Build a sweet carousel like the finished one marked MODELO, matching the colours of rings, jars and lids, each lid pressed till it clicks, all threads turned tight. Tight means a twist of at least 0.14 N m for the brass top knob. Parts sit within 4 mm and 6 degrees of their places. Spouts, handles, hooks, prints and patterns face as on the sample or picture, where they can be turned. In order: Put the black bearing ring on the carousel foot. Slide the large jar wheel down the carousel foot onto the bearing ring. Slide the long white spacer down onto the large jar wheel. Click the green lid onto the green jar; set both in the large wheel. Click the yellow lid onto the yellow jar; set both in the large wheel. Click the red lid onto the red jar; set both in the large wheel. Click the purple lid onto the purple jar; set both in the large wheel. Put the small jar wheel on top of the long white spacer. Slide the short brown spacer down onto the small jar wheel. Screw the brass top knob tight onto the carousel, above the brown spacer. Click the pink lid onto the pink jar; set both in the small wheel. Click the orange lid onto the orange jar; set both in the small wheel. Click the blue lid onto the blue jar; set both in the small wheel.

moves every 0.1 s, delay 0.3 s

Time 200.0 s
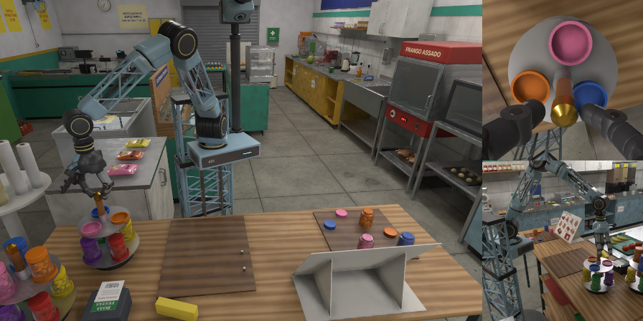C526 R364643477499600500401499511034t500470675i530624657m500528678r470625657e440515542

R500500501500452500500
R500500501500451499500
R500500499500451499500
R500500500500452500500
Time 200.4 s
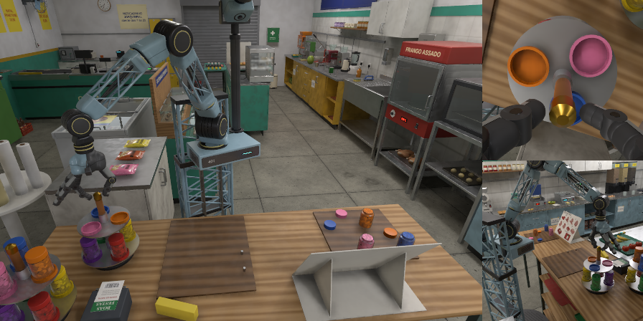C526 R364643477500600500412499453034t500470675i530625657m500528678r470625657e436514545

R500500500500452500500
R500499500500452500500
R500499500500452500500
R500500500500452500500
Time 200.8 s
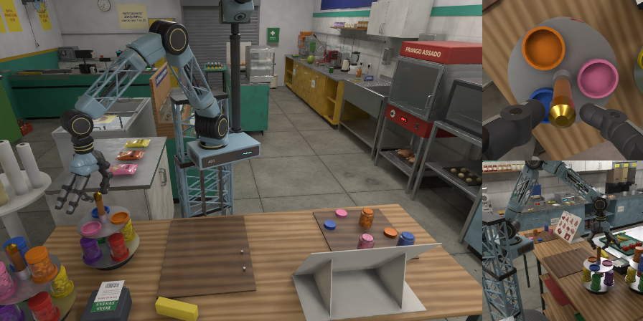C526 R364643477500600500470500405034t500470675i530625657m500528678r470624657e431513549

R500500500500452499500
R500500500500452499500
R500500501500452500500
R500500501500452500500
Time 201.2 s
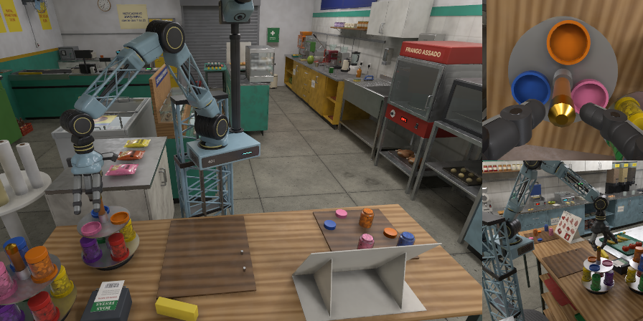C526 R364643477500600500536501407034t500470675i530625657m500528678r470624657e427513553

R500500500500452500500
R500500499500452499500
R500500500500452500500
R500500500499452500500
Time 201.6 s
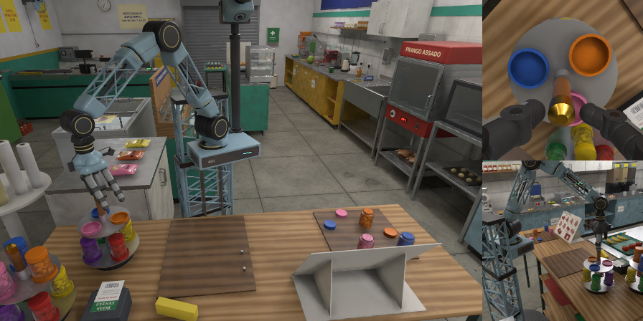C526 R364643477500600501587501450034t500470675i530625657m500528678r470624657e422513556

R500500501499452500500
R500500500500452500500
R500500500500452500500e486502510
R500500500500458500500
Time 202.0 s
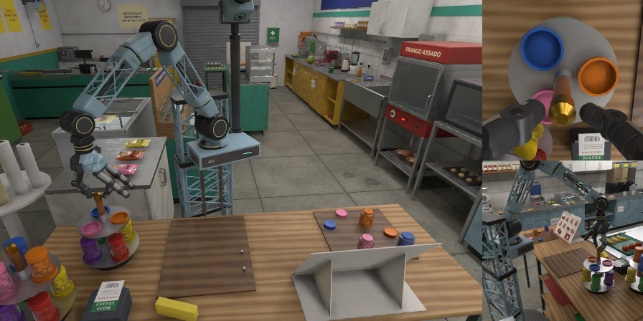C526 R364643477499600500600501508034t500470675i530625657m500528678r470624657e419513558

R500500501500467500500
R500500500500481500500
R501500499500492500500
hold
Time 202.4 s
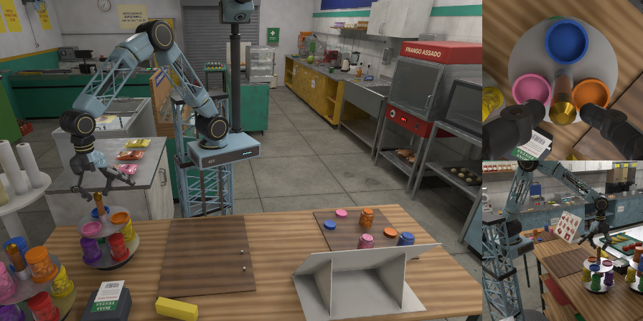C526 R364643478499600500570501571034t500470675i530625657m500528678r470624657e414514563

hold
R500500500500501500500
R500500500500502500500t500503500m500496500
Rt500504500
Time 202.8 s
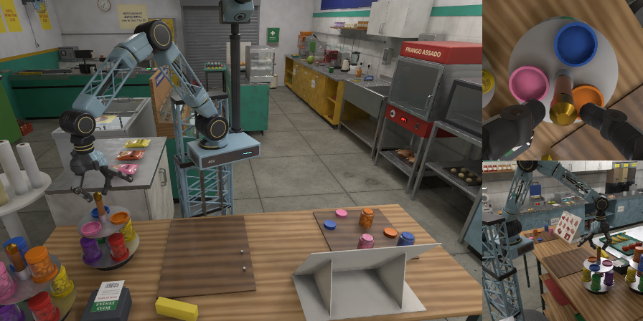C526 R364643477499600500561500579034t500470675i530625657m500528678r470624657e413514563

Rm500496500
R501499501t500504500m500496500
Rt500504500m500496500
R500500500500501500500m500495500
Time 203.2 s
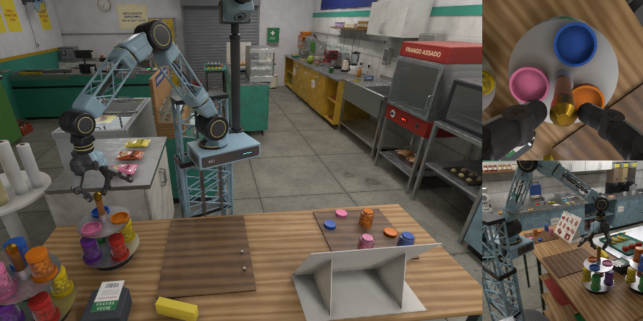C526 R364643477499600500563500578029t500473675i530625657m500525678r470624657e413514563

R500500500500503500500t500501500m500497499
R500500500500512500500t500506498i500496503m500489496r500495504
R500500500500523500500t500511496i500493506m500481492r500493506
R500500500500534500500t500513495i500493506m500479491r500493506
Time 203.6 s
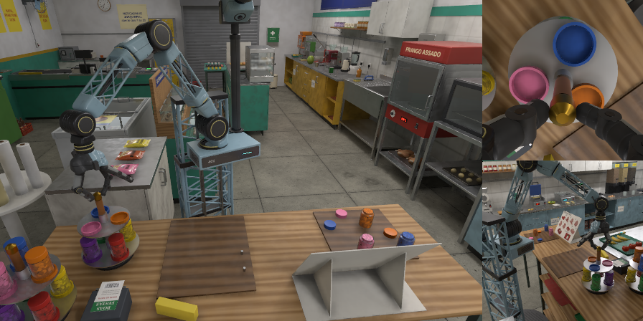C526 R364643477499600500563500577024t500475676i530625657m500523678r470624657e413514563

R500500500500542500500t500514495i500492506m500479492r500492506
R500499500500546500500i500492506r500492506
R500499500500548500500i500492506r500492506
R500499500500549500500i500492505r500492505
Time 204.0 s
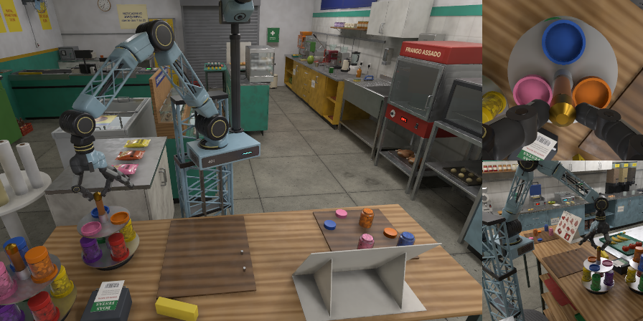C526 R364643477500600500590500543022t500476675i530617663m500521677r470617663e416513561

R500499500500549500500i500492505r500492505
R501499500500548500500i500492505r500492505
R501499500500548500500i500492505r500492505
R501500500500548500500
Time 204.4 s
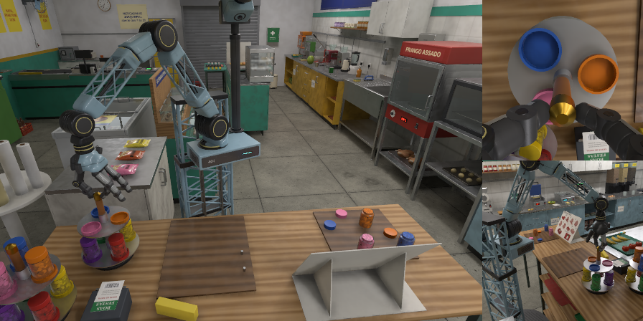C526 R364643477500600500599500485022t500476675i530609669m500521677r470608669e420513558

R501500500500549500500
R501499501501549500500
R501499500501549500500
R501500500500548500500
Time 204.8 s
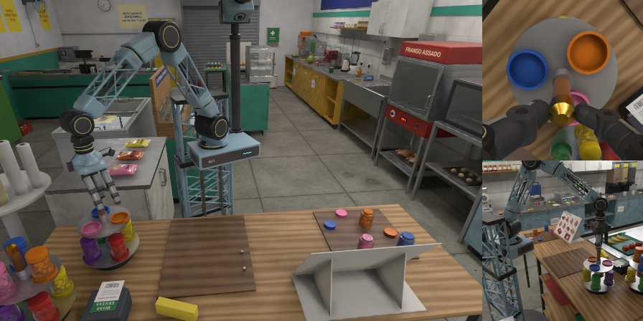C526 R364643477500600500567500426022t500476675i530600674m500521677r470600675e424513555

R501499500500548500500
R501499500500549500500
R501500500500549500500
R501499500500548500500
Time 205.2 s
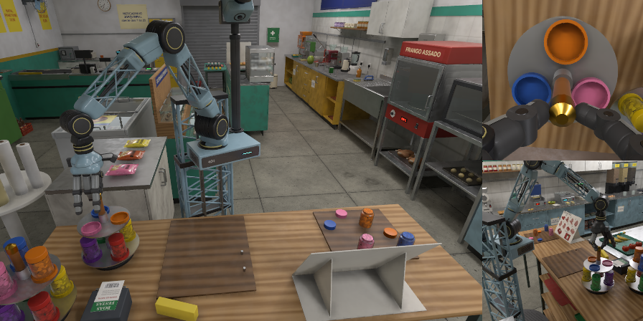C526 R364643477500600500505500400022t500476675i530600675m500521677r470599675e428513551

R501499500500548500500e509501493
R501500500501549500500
R501499500500549500500
R501500499500548500500
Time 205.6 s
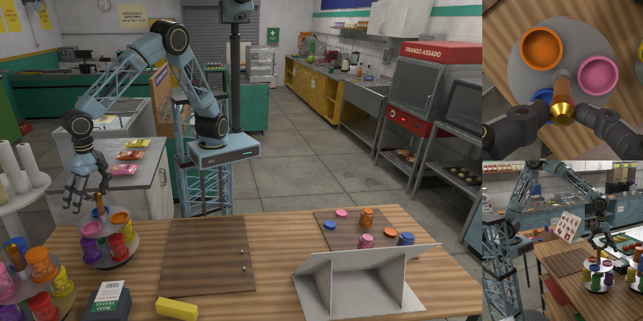C526 R364643477500600499434500425022t500476675i530600675m500521678r470599675e434513547

R501499500500548500500
R501499499501549500500
R501500499501549500500
R501499499500548501500
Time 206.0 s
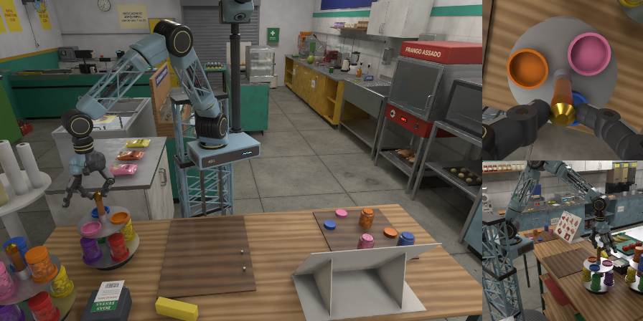C526 R364643477500600499403500475022t500476675i530600675m500521678r470599675e437514544

R501499499500548501500
R501500499500549500500
R500500499500549500500
R500499499500548500500
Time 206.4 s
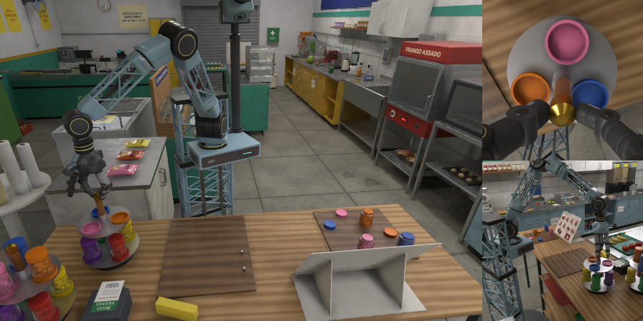C526 R364643477499600500413500549022t500476675i530599675m500521678r470599675e444516538

R501499499500549500500
R500500499500550500500
R500499500500550500500e514508487
R500499500500550500500
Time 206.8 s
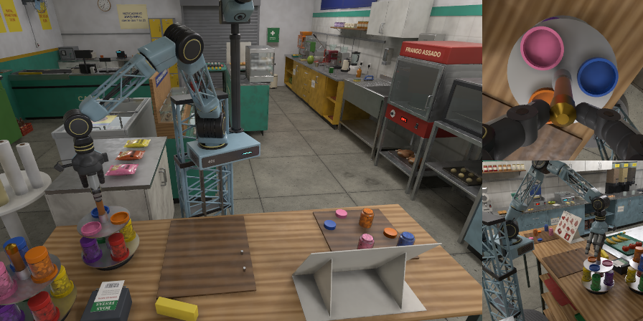C526 R364643477500600500464500593022t500476675i530599675m500522678r470599675e450519533

R500499500500551500500
R500499500500551501500
R500499500500550501500
R500499500500543500500
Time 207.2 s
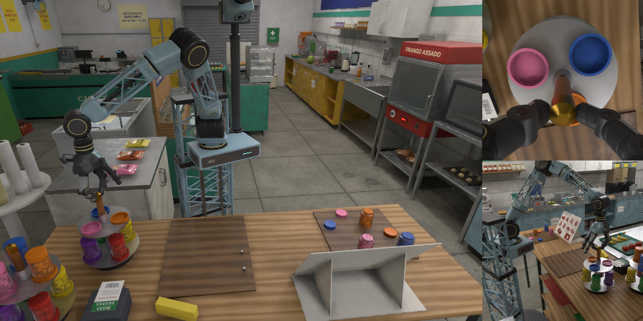C526 R364643477500600499534501594022t500476675i530599675m500521678r470599675e456522527

R500500500500534500500e513514484
R500499500500520500500
R500499500500508500500
hold
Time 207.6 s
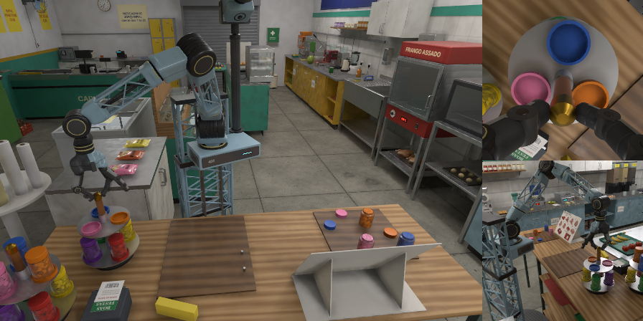C526 R364643477499600500582501558022t500476675i530599675m500521678r470599675e462528520

R500499500500500500500
hold
hold
R500499500500499500500t500508497m500487495
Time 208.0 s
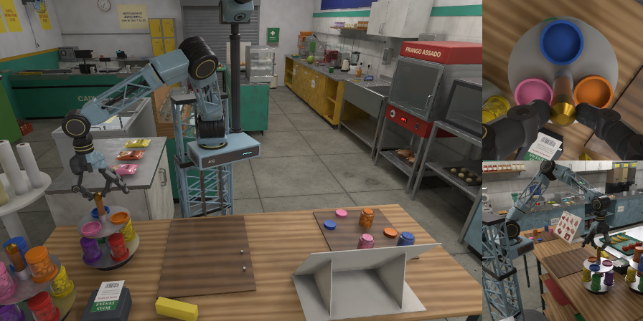C526 R364643477499600500586501552022t500476675i530599675m500521678r470599675e463529519

R500499500500498500500t500501500m500498500
R500499500500498500500t500499500m500501500
R500499500500496500500
R501500500500487500500t500499500
R501500500500477500500t500499500m500500499
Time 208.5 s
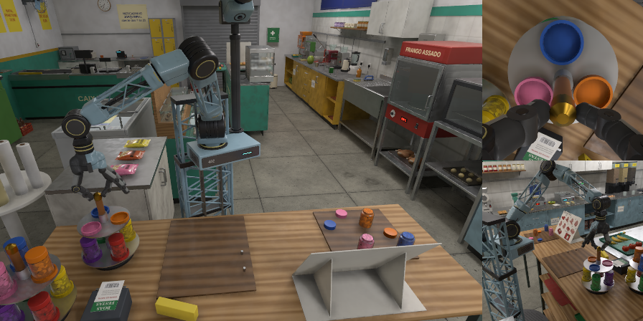C526 R364643477499600500585501553023t500476675i530599675m500523678r470599675e463529519

R500500501500465500500t500496500m500503500
R500500501500457500500t500495500m500504500
R500500501500452500500t500497500
R500500500500450500500i500512492r500512492
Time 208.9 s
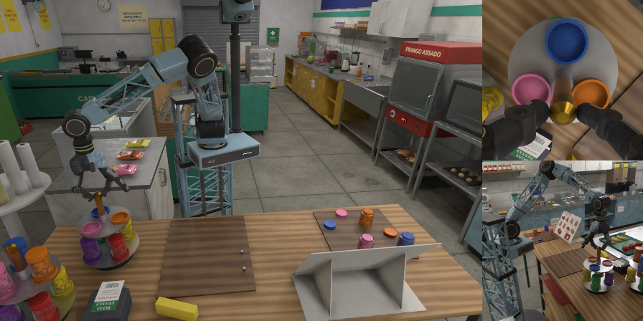C526 R364643477499600500571501570026t500474676i530599675m500524678r470599675e460526522

R500499500500449500500i500515491m500501500r500519488
R500499500500449500500t500499500i500515490m500501500r500519487
R500500501500450500500i500514489r500514490
R500500500500450499500i500510492
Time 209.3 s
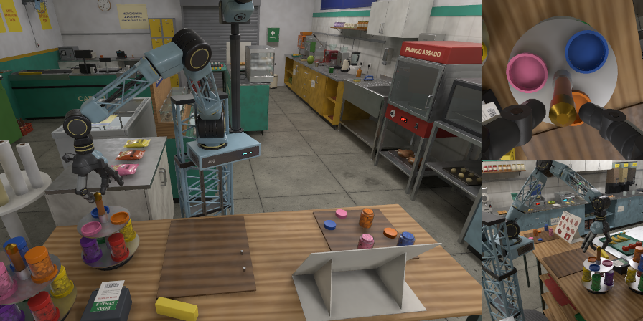C526 R364643477499600500511500599033t500471676i530604672m500527678r470604672e453521529

R500500500500450499500i500512490r500508493
R500499500500450500500r500505496
R501500500499451500500i500505496r500504496
R501500500499452500500
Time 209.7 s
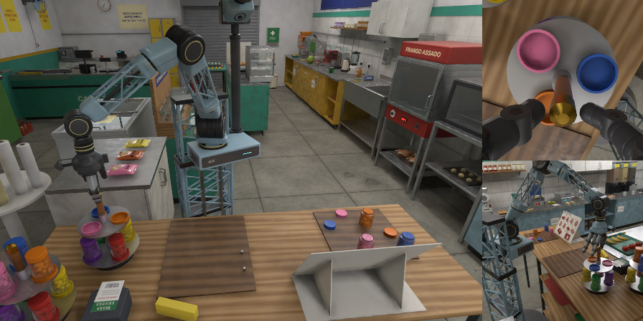C526 R364643477499600500451500587035t500470676i530616665m500528678r470619662e449518534

R499500500500452500500
R499500501500452500500
R501500500500452499500
R501499501500452499500
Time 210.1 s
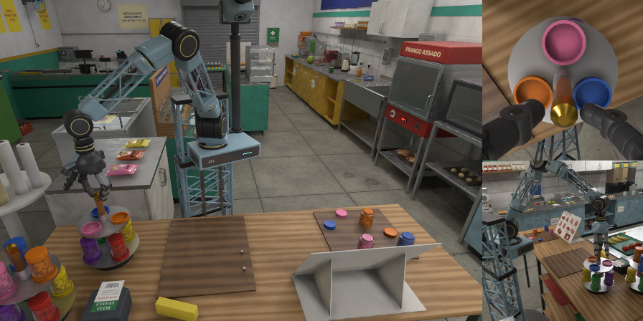C526 R364643477499600499404499527035t500470676i530624657m500528678r470624658e442515540

R500499500500452500500
R500500500500452500500
R500500500500452500500
R500500500500452500500
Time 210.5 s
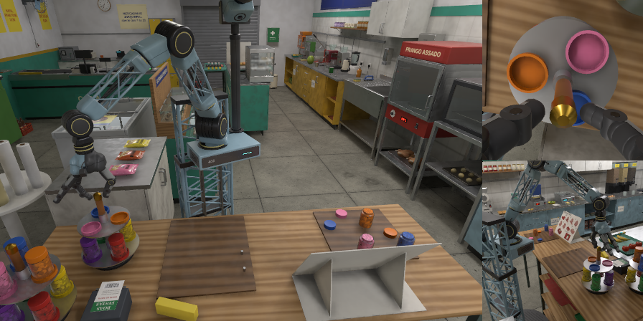C526 R364643477500600500408500461035t500470676i530624657m500528678r470624657e437514545

R500500501500451500500
R500500500500451500500
R500499500500452500500
R500499500500452499500
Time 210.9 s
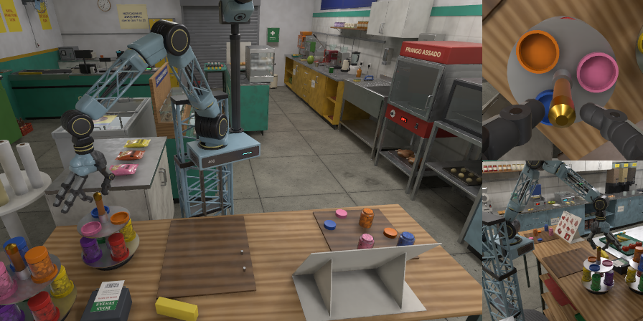C526 R364643477500600500453500412035t500470676i530624657m500528678r470624657e432513548

R500500501500452499500
R499500500500452500500
R500500500500452500500
R501500500500452500500
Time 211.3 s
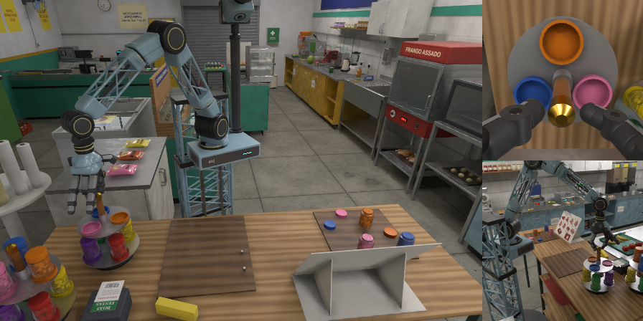C526 R364643477500600500520500402035t500470676i530624657m500528678r470624657e428513552

R500500500500452500500
R500500500500452500500
R500500500500452500500
R500500500500452499500
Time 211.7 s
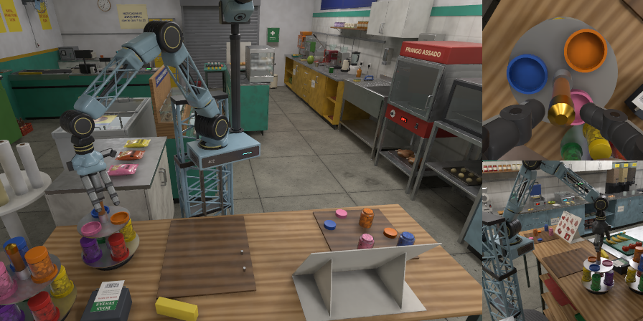C526 R364643477500600500577500436035t500470676i530624657m500528678r470624657e424513555

R500500500500453499500
R500500500500460500500
R501500500499470500500
R501499500500484500500
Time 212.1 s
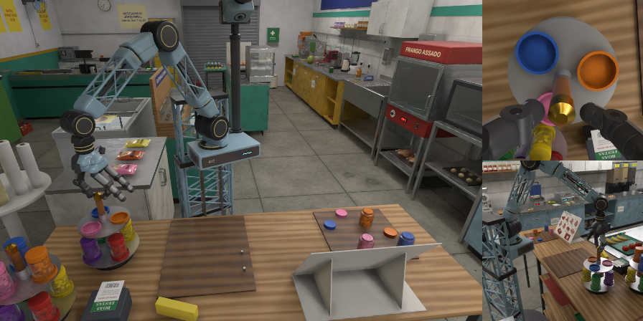C526 R364643477500600500600500491035t500470676i530624657m500528678r470624657e421513557

R499500501500494500500
hold
R501500500
hold
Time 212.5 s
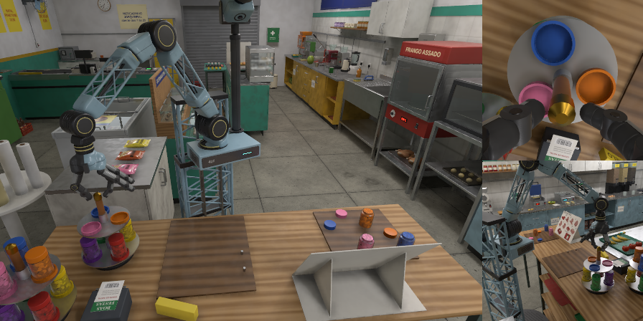C526 R364643477500600500594500534035t500470676i530624657m500528678r470624657e418513559

R500500500500501500500t500504500m500496500
R500500500500502500500t500505500m500495500
Rm500495500
Rt500505500m500495500
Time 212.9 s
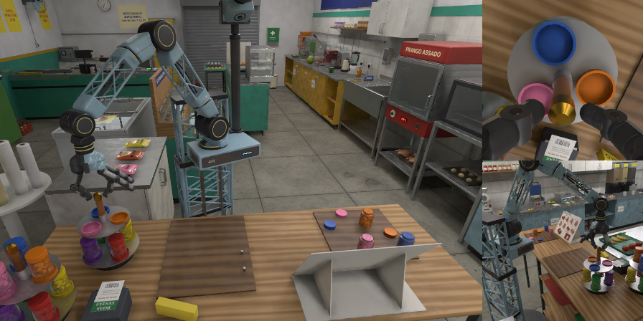C526 R364643477500600500594500535035t500470676i530624657m500528678r470624657e418513559

Rt500505500m500495500
Rt500499500m500495500
Rt500503499i500499501m500494498r500499501
R500500500500502500500t500509497i500496504m500486495r500494505
